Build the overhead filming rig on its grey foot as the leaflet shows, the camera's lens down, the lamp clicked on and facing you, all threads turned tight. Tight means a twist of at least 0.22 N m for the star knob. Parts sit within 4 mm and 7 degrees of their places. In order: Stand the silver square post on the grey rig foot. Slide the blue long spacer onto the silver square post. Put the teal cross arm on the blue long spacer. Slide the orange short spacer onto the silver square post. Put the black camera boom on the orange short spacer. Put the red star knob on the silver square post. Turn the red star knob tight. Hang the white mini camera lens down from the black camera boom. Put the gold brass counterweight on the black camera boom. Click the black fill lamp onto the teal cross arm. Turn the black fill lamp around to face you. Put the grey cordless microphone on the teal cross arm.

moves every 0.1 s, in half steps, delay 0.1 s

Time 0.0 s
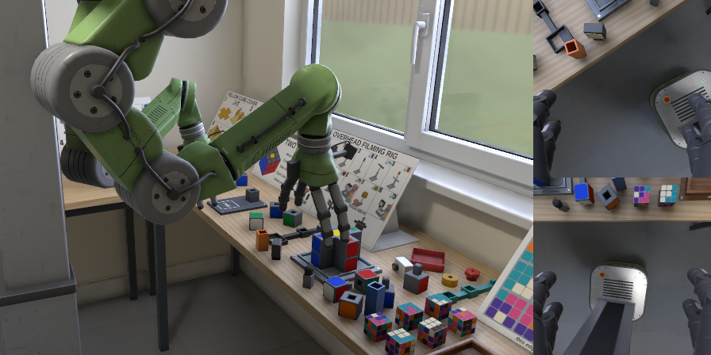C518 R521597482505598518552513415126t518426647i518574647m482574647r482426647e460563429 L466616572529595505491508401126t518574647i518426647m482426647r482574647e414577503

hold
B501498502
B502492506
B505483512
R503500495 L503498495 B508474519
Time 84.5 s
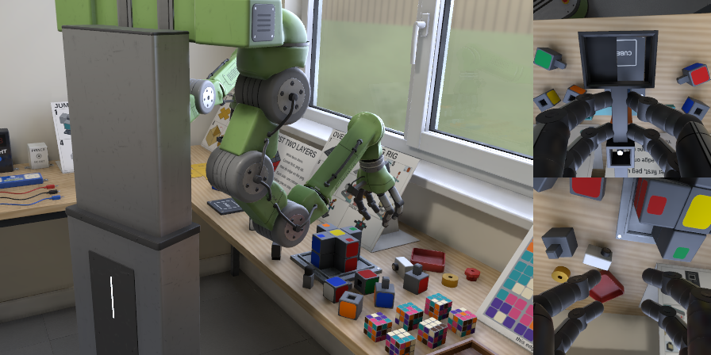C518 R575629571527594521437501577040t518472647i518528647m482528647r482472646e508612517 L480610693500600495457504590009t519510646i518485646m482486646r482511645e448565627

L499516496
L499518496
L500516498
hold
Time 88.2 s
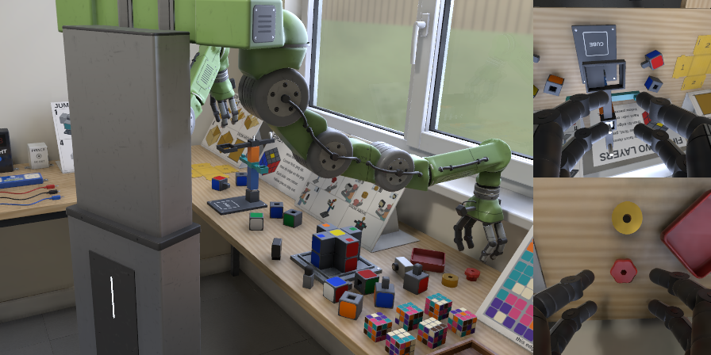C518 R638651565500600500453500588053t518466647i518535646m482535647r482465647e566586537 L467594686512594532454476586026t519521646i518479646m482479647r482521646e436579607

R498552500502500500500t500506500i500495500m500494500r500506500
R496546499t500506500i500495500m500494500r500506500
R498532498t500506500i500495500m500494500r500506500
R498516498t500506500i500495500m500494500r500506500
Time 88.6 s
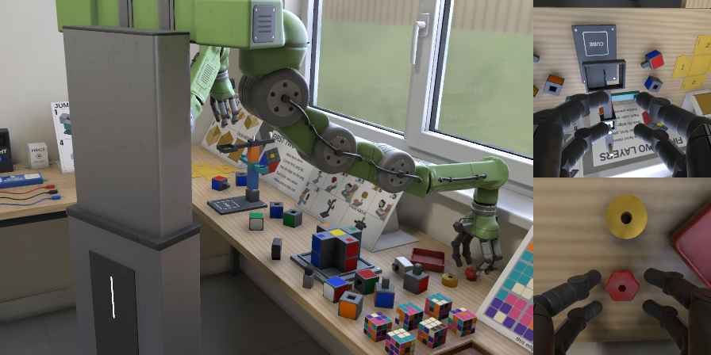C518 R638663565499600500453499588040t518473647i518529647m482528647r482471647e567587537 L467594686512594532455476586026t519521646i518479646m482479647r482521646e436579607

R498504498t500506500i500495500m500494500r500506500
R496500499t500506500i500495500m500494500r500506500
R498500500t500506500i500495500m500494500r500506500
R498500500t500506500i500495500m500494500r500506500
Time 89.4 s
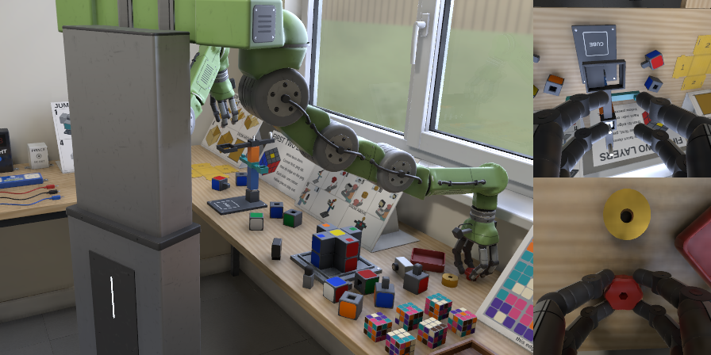C518 R638665566500600501453499588018t518485647i518519647m482518648r482484647e567587537 L467594686512594532455476586026t519521646i518479646m482479647r482521646e436579607

R496478499t500503500i500498499m500497499r500502499
R494458499500496500500t500499501i500501500m500501501r500499501
R477442505500476500500
R456436514500454500500r500499500
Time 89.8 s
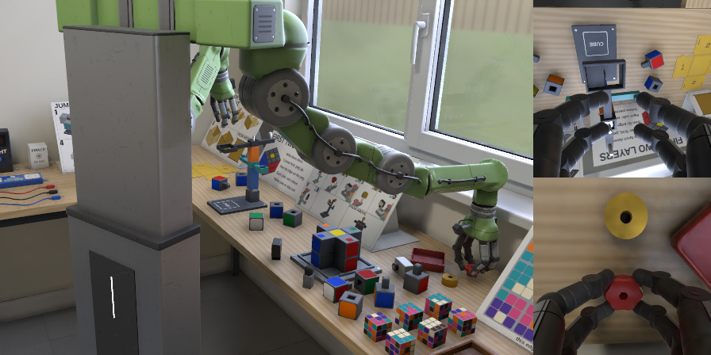C518 R637661566500600501452499588018t519485647i518519647m482518647r482484647e566588537 L467594686512594532455476586026t519521646i518479646m482479647r482521646e436579607

R438438524498438500500
R427444531498428500500
R423450540498424502500m500499499
R424452546498422502500t500500499
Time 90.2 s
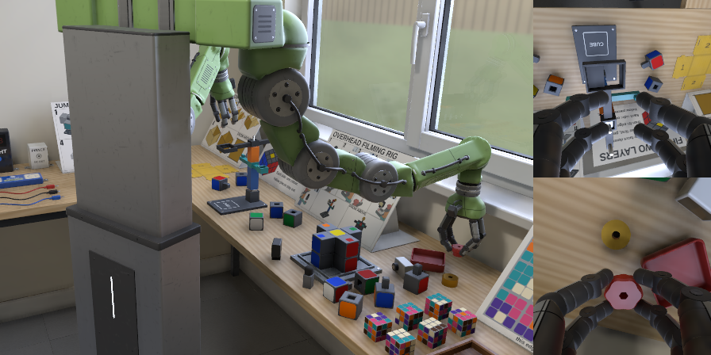C518 R626649570501600500421501561019t519484648i518519647m482520648r482483647e556593537 L467594686512594532454476586026t519521646i518479646m482479647r482521646e436579607

R427452549498422502500
R429456551498422502500
R430456555498422502500t500501500
R431456556498422502500m500499500
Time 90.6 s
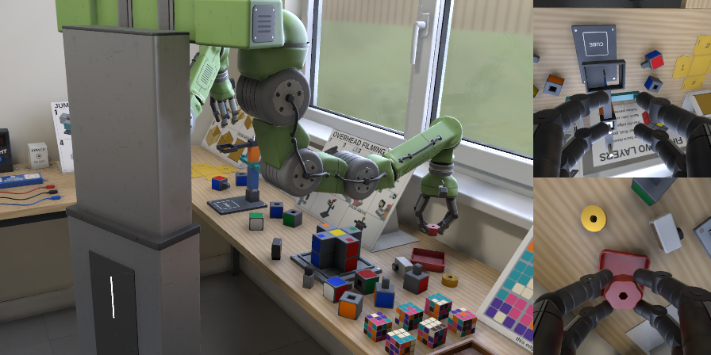C518 R611639580501600500400501509019t519484647i518519647m482519647r482483647e547592540 L467594686512594532454476586026t519521646i518479646m482479647r482521646e436579607

R431456556498422500500t500502499i500498499m500497499r500502499
R431458556500424500500t500505498i500493498m500491497r500508497
R433458556500424502500t500507497i500490497m500488496r500511496
R435458558498424502500t500507497i500490497
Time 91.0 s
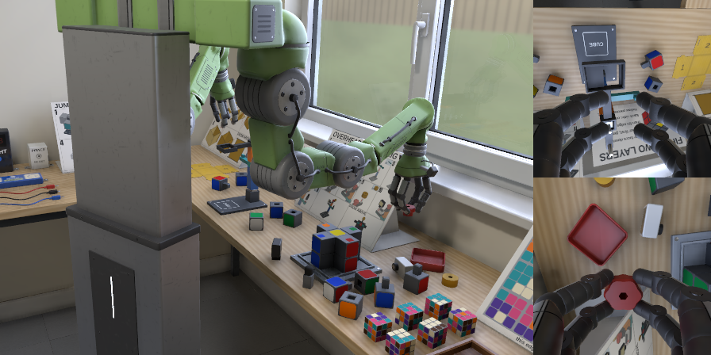C518 R595629594501600500415501448016t519485647i518518646m482517647r482484646e538585545 L467594686512594532454477586026t519521646i518479646m482479647r482521646e436579607

R435458558498424502500
R433456558500424502500i500492497
R433456558500424500500
R435458556500424500500
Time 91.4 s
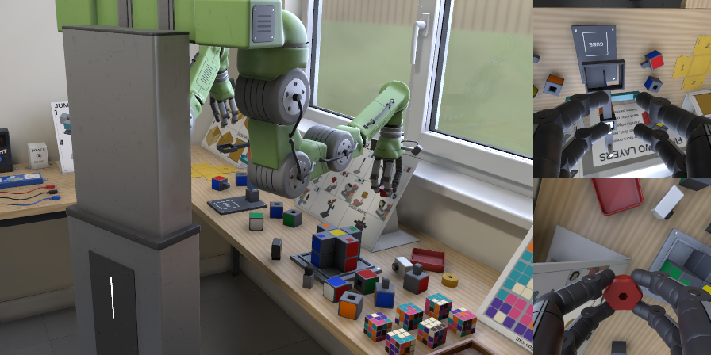C518 R583621605501600499450500413015t519486646i518517646m482517647r482485646e534579549 L467594686512594532454477586026t519521646i518479646m482479647r482521646e436579607

R435458556500424502500
R435456558500424502500
R435458558500426500500
R435458556500426500500
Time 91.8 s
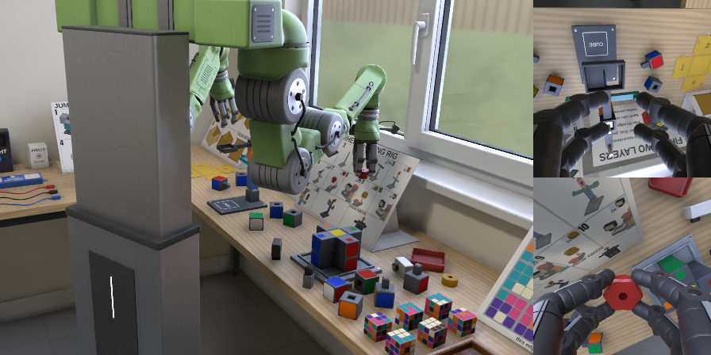C518 R569612618501600499505499400015t519486646i518517646m482517647r482485646e528570555 L467594686512594532454476586026t519521646i518479646m482479647r482521646e436579607

R435458556500424502500e482470539
R435456558500424502500e483476543
R437460557500426502500e483476545
R442462554500430502500e483474545
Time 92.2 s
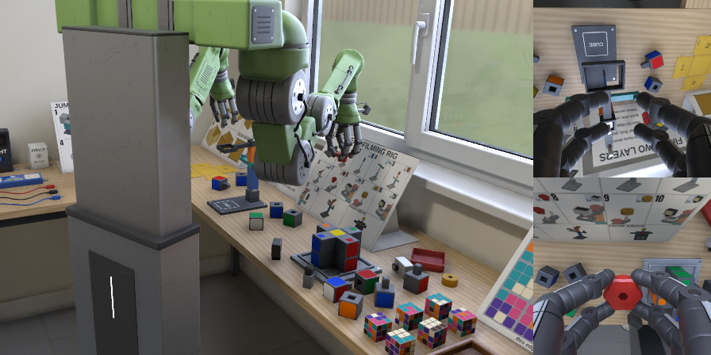C518 R555603631501600499557499418015t519486646i518517646m482517647r482485646e524562563 L467594686512594532454477586026t519521646i518479646m482479647r482521646e436579607

R454470541502444500500
R467478528502462500500
R484490512502480502500
hold
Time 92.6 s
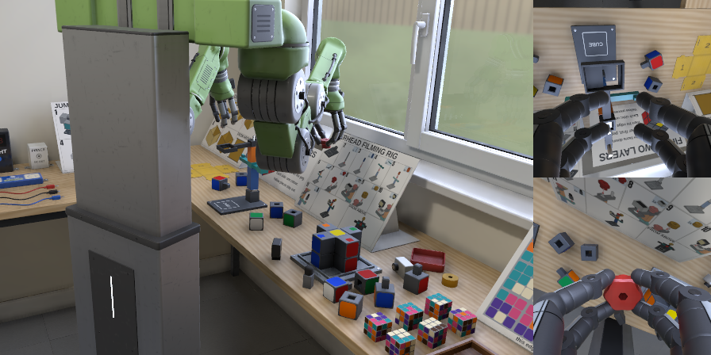C518 R545597641501600499585498448015t519486646i518517646m482517647r482485646e520557571 L467594687512594532454477586026t519521646i518479646m482479647r482521646e436579607

hold
R501498496
hold
hold
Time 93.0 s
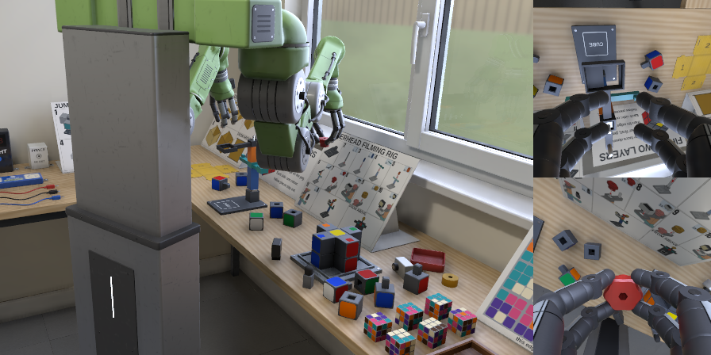C518 R544597641501600500587499451015t519486646i518517646m482517647r482485646e520557571 L467594687512594532454477586026t519521646i518479646m482479647r482521646e436579607

hold
R503500495
hold
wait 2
B500502500
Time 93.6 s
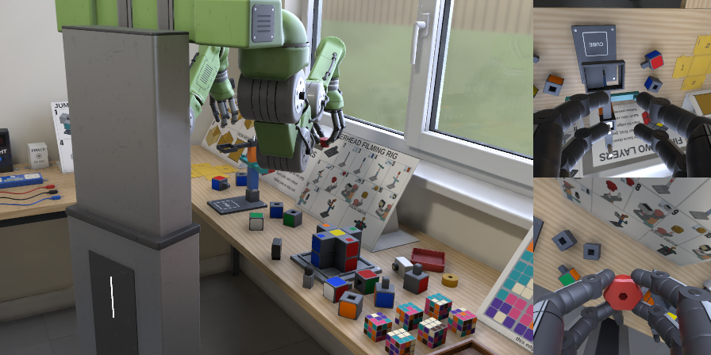C518 R545597641501600500587499451015t519486646i518517646m482517647r482485646e521557571 L467594687512594532454477586026t519521646i518479646m482479647r482521646e436579607

B502509500
B504519500
B505529499
R491500506 B506538499
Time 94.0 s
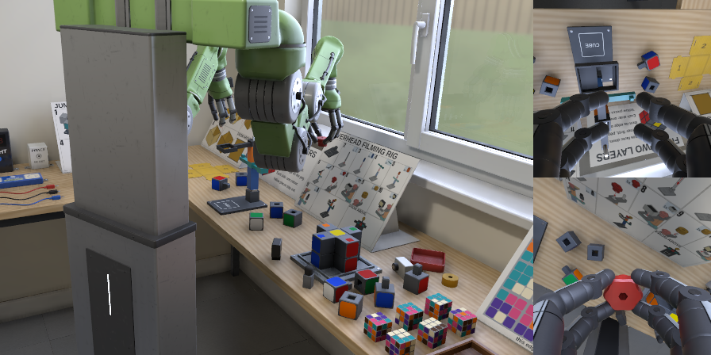C518 R542597644500600501587500451015t519486646i518517646m482517647r482485646e518557574 L464593689512594533455476586026t519521646i518479646m482479647r482521646e433579610

B508545500
B509551500
B510556500
B510559499
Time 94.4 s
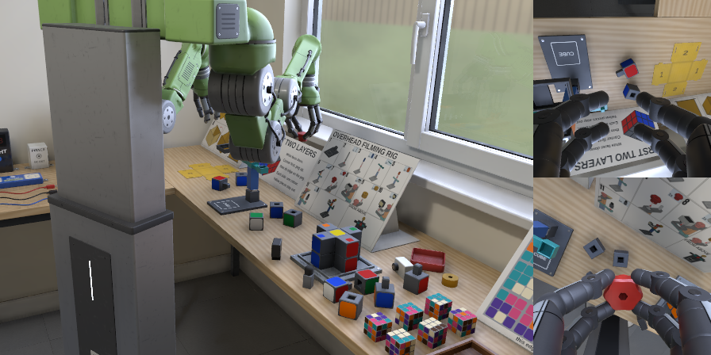C518 R527597659501600500587500450015t519486646i518517646m482517647r482485646e505557587 L449594705512594532455477586026t519521646i518479646m482479647r482521646e420579624

B511560499
B511560499
B510558500
B509554500
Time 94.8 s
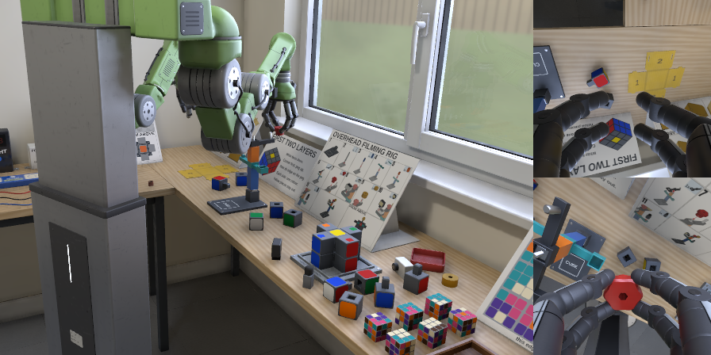C518 R509597678501600500587499450015t519486646i518517646m482517647r482485646e487557606 L432594724512594532455477586026t519521646i518479646m482479647r482521646e403579643

B508548500
R503498493500500500500 B507541499
B506532499
R505498493 B505523500
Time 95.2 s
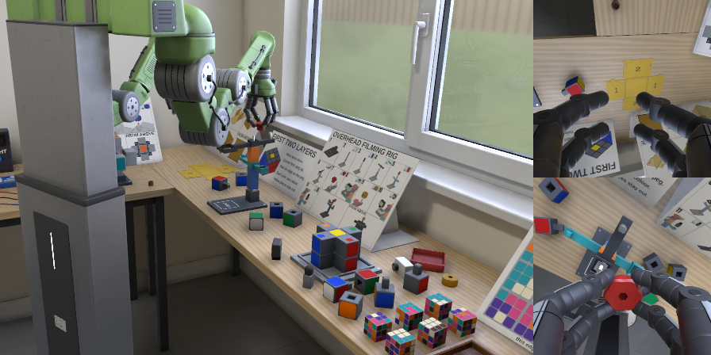C518 R495597693501600500587499450015t519486646i518517646m482517647r482485646e472557621 L418594739513594532455477586026t519521646i518479646m482479647r482521646e388579658

B503514500
hold
hold
hold
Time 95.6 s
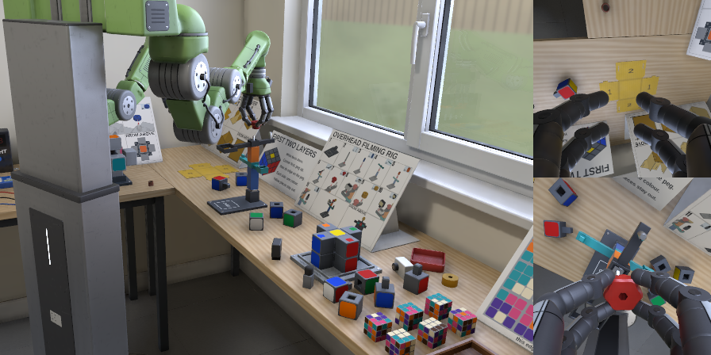C518 R492597696501600500587499450015t519486646i518517646m482517647r482485646e468557626 L415594742512594532455477586026t519521646i518479646m482479647r482521646e384579663

hold
hold
hold
Rt499506498i501491497m501489496r501509497
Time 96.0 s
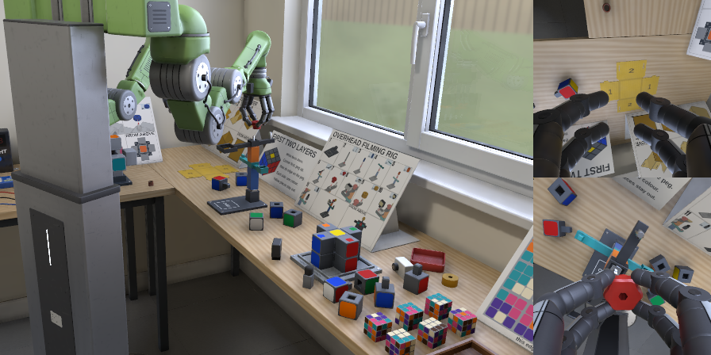C518 R492597696501600500587499450015t519486646i518517646m482517647r482485646e468557626 L415594742512594532455477586026t519521646i518479646m482479647r482521646e384579663

hold
hold
R497510497
R492522500498500502500i501492497m501490496r501509497
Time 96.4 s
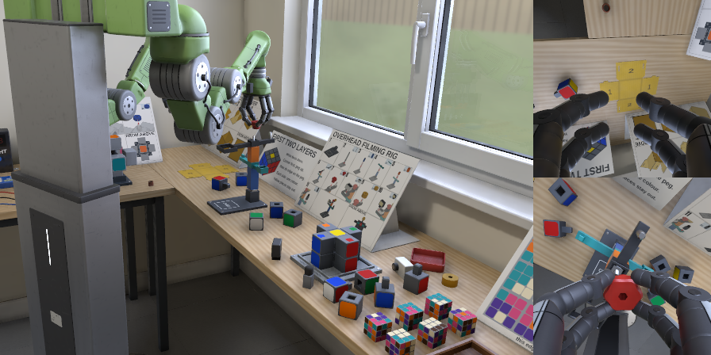C518 R492597696501600500587499450015t518486646i518517646m482517647r482485646e468557626 L415594742512594532455477586026t519521646i518479646m482479647r482521646e384579663

R490526502
R493522504500500502500
R496520499
R499514496
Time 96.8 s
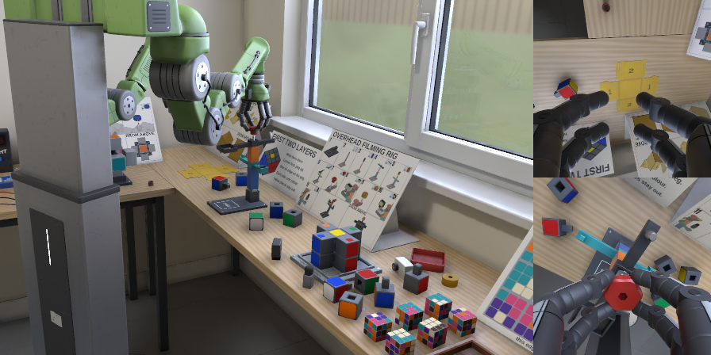C518 R490603697499600499587500450015t518486646i518517646m482517646r482485646e468560627 L415594742512594532455477586026t519521646i518479646m482479647r482521646e384579663

R499512496
R499514496
R502514498
R502512498
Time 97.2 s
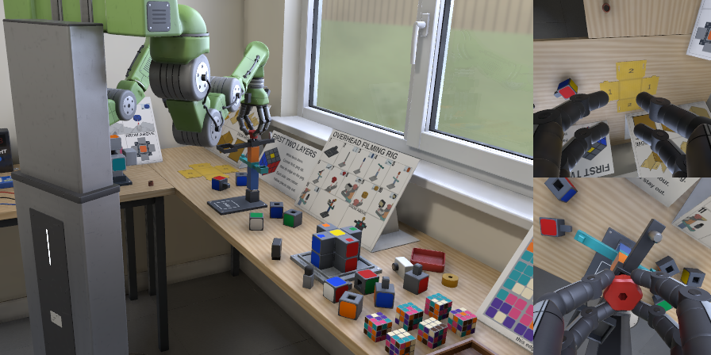C518 R490606697499600499587500450015t518486646i518516646m482517646r482485646e467563626 L415594742512594532455477586026t519521646i518479646m482479647r482521646e384579663

hold
hold
R499502496498542500500
R501502496498586500500
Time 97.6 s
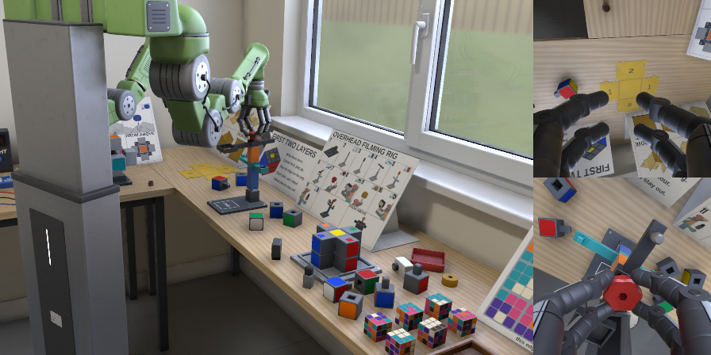C518 R490607697499600499585500447015t518485646i518516646m482517646r482485646e467564626 L415594742512594532455477586026t519521646i518479646m482479647r482521646e384579663

R501502496500604498500e503514505
R501502496500608498500e501504504
R499502496498608498500
R499502496498606500500e504504507
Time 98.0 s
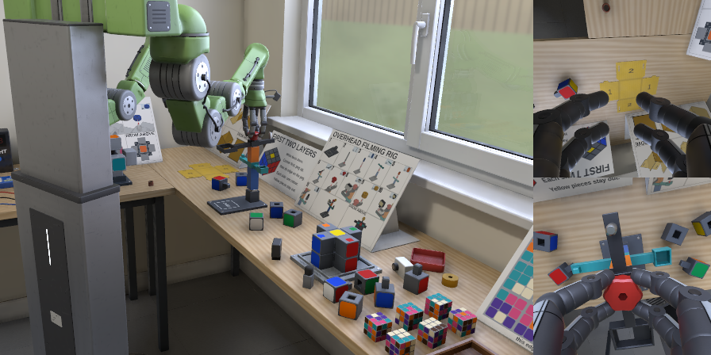C518 R490607697499600499526499403015t518485646i518516646m482517646r482485646e468566627 L415594742512594532455477586026t519521646i518479646m482479647r482521646e384579663

R499500496500606500500e501502504
R501502496498608498500e501500504
R501502496498608498500e501500506
R499500496498606498500e501496504
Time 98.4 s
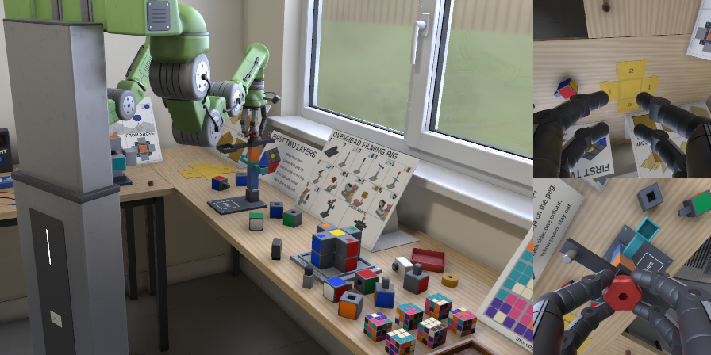C518 R490607697499600499450499413015t518486646i518516646m482517646r482485646e468567627 L415594742512594532455477586026t519521646i518479646m482479647r482521646e384579663

R499500496500606498500e501498504
R499500496500606500500e503502503
R499500496498606500500e503500505
R502500498498606500500e503498505
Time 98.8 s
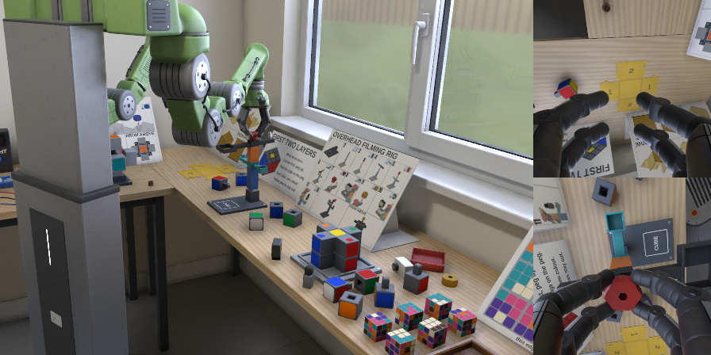C518 R490607697499600499403499474015t518485646i518516646m482517646r482485646e468567627 L415594742512594532455477586026t519521646i518479646m482479647r482521646e384579663

R500500498498606498500e501498504
R499500496500606498500e501500504
R499500496500604498500e501502504
R499500496500604500500r501510497e503500503
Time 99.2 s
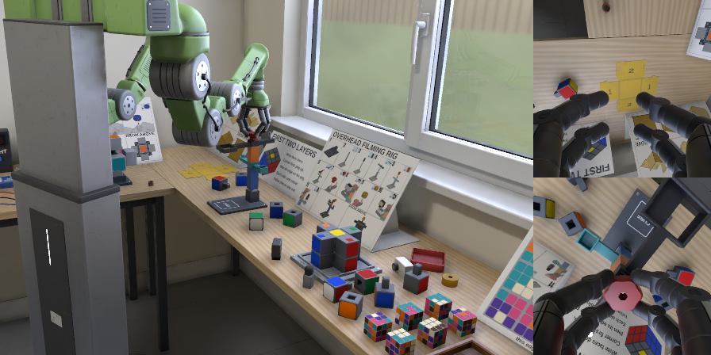C518 R490607697500600499413500549015t518485646i518516646m482517646r482485646e468567627 L415594742512594532455477586026t519521646i518479646m482479647r482521646e384579663

R500500498500606500500e503498505
R502500498500606500500e503498505
R499500496498606500500e503500505
R499500496500606500500e503502503
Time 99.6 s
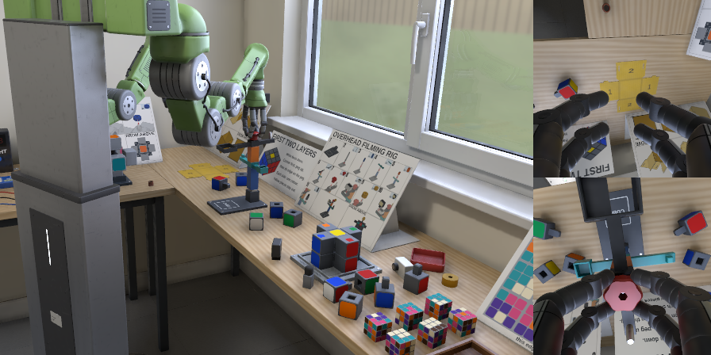C518 R490607697499600499473501596015t518485646i518516646m482517646r482485646e468567627 L415594742512594532455477586026t519521646i518479646m482479647r482521646e384579663

R502500498500606498500e503502503
R502500498500606498500e503500503
R500500498500606500500
R499500496500604500500e504514507
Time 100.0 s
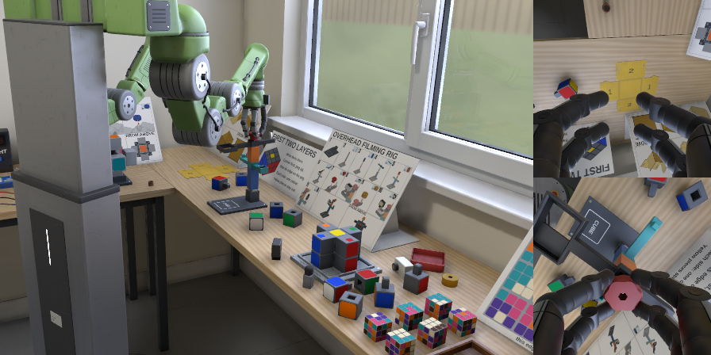C518 R490607697499600499549502587015t518485646i518516646m482517646r482485646e468567627 L415594742512594532455477586026t519521646i518479646m482479647r482521646e384579663

R501500496500606498500
R502500498500598498500
R500500498500562500500
hold
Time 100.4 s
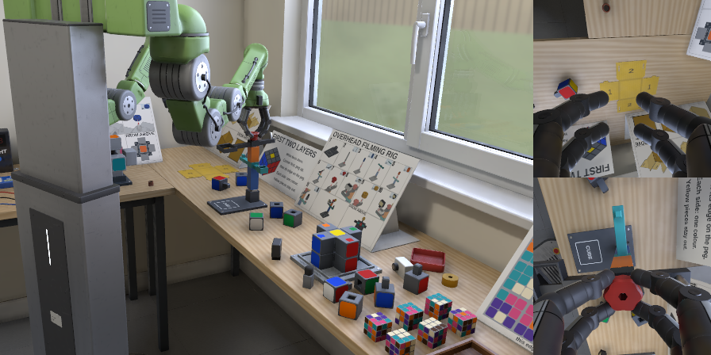C518 R490607697499600499594501533015t518485646i518516646m482517646r482485646e468570628 L415594742512594532455477586026t519521646i518479646m482479647r482521646e384579663

R501500496500504500500
hold
Rt500505498i500494499m500493498r500507498
R502498498502496500500t500502499i500498499m500498499r500502499
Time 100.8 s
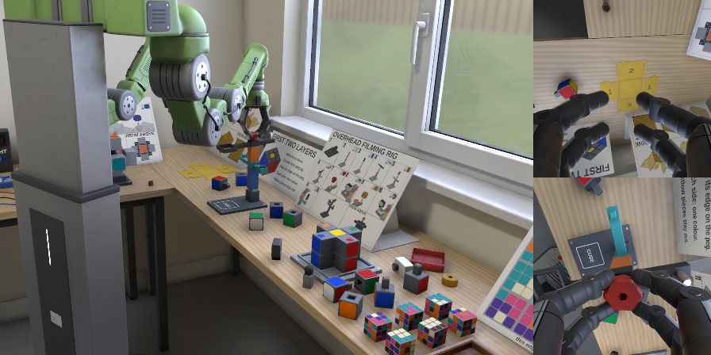C518 R490607697499600499596501529015t518485646i518516646m482517646r482485646e468571629 L415594742512594532455477586026t519521646i518479646m482479647r482521646e384579663

R501498496502492500500t500499500i500501500m500501500r500499500
R503498495502486500500t500499500i500501500m500501500r500499500
R503496495502476498500t500498500i500502500m500502500r500499500
R501496496502444500500t500497500i500502500m500502500r500498500
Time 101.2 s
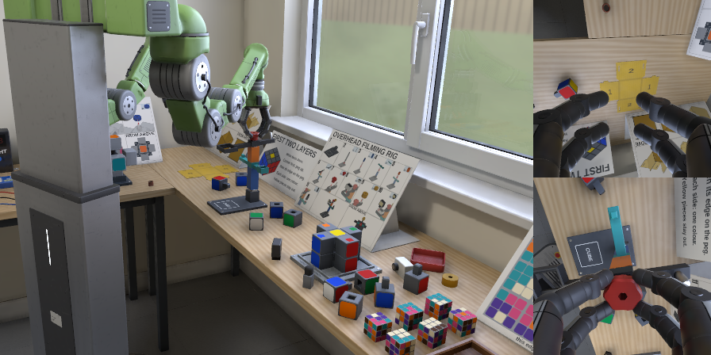C518 R491607697499600499593501536018t519484646i518518646m482518646r482483647e468571628 L415594742512594532455477586026t519521646i518479646m482479647r482521646e384579663

R499498496502410500500t500493500i500506500m500506500r500494500
R499498496502392500500t500490500i500508500m500509500r500491500
R499498496500388500500i500506500m500506500r500493500
R500498498500388500500t500497500i500502500m500502500r500497500
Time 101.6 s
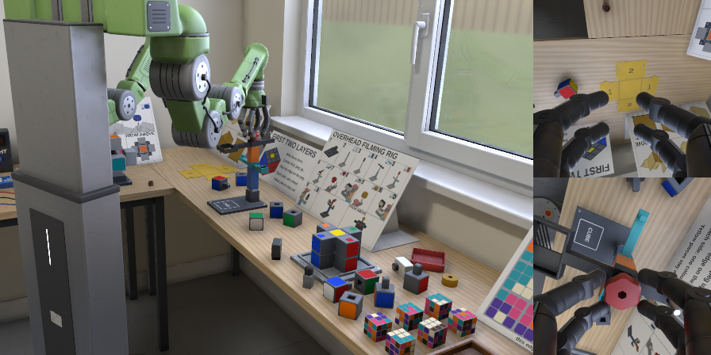C518 R490607697500600500552500586034t519475647i518525646m482525647r482476647e468569627 L415594742512594532455477586026t519521646i518479646m482479647r482521646e384579663

R500498498500390500500
R499498496500390500500t500501500
R501498496500390500500
R501498496502390500500e502494500
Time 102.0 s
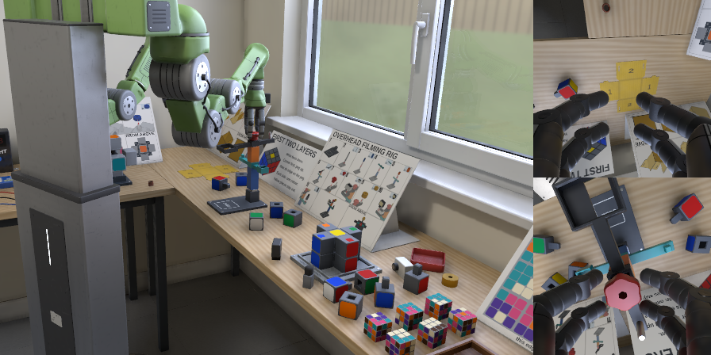C518 R490607697500600500472500596036t519474647i518526646m482526647r482474647e467564626 L415594742512594532455477586026t519521646i518479646m482479647r482521646e384579663

R500498498502388500500e502502502
R500500498500388500500e500500502
R500498498500390500500e501496504
R499498496500390500500e502500502
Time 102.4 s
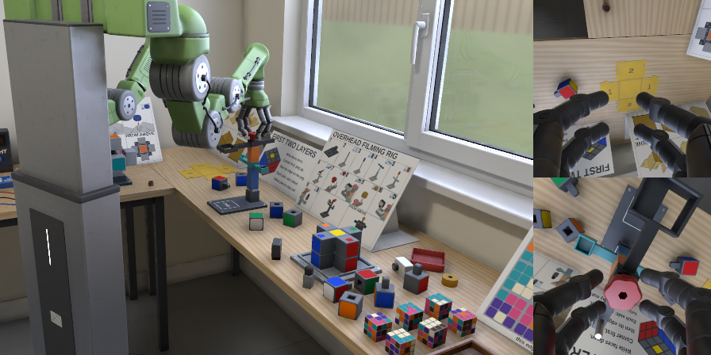C518 R491607697500600500411500545036t519474647i518526646m482526647r482474647e467563625 L415594742512594532455477586026t519521646i518479646m482479647r482521646e384579663

R499498496500390500500e500502502
R501498496500388500500e500500502
R501498496500388500500e500500502
R499500496502390500500e500502500
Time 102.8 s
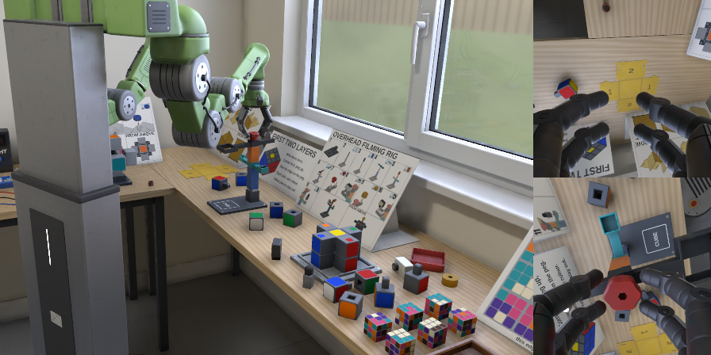C518 R491607697500600500406500465036t519474647i518526646m482526647r482474647e467563625 L415594742512594532455477586026t519521646i518479646m482479647r482521646e384579663

R500500498502390500500e500502502
R500498498500388500500e500500502
R500498498500388500500e500498502
R499498496502390500500e500500500
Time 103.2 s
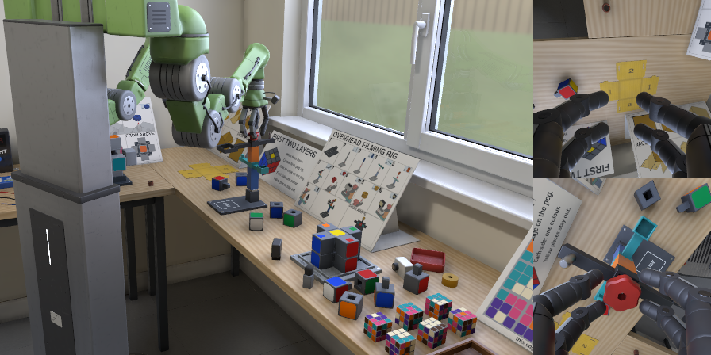C518 R491607697500600500462500408036t519474647i518526646m482526647r482474647e467563626 L415594742512594532455477586026t519521646i518479646m482479647r482521646e384579663

R501498496502388500500e500502500
R501498496500388500500e500502502
R502498498500390500500e501502504
R500500498502390500500e500502502
